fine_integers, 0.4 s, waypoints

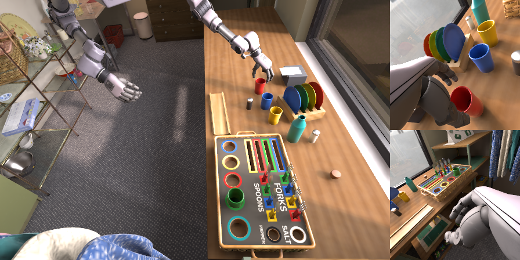R 177 -156 273, 9 72 -69, 96 -25 -14, 26, tips 15 26 125, 22 67 125, 5 67 125, -13 68 122, -33 68 109. L 388 499 107, 0 0 -100, -97 -24 0, 69, tips 15 -5 125, 24 -89 126, 5 -89 125, -11 -40 66, -27 -37 59. Base. Camera 959 -366 851, -54 34 -77, 62 78 -9
17668,-15588,27309,-19867,-14430,-7208,2613,1522,2603,12452,2230,6743,12532,500,6689,12540,-1262,6777,12181,-3252,6832,10946,38803,49892,10723,24775,-19312,30,6916,1474,-467,12457,2429,-8866,12580,500,-8900,12525,-1129,-3990,6586,-2701,-3743,5913,0,0,0

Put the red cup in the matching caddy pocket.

17665,-15574,27314,-19862,-14427,-7209,2583,1528,2563,12450,2227,6718,12557,500,6719,12543,-1298,6769,12185,-3238,6838,10943,38803,49892,7523,24691,-19493,21,6958,1481,-438,12456,2441,-8837,12573,500,-8918,12527,-1152,-3980,6510,-2737,-3760,5845,38,-36,-3
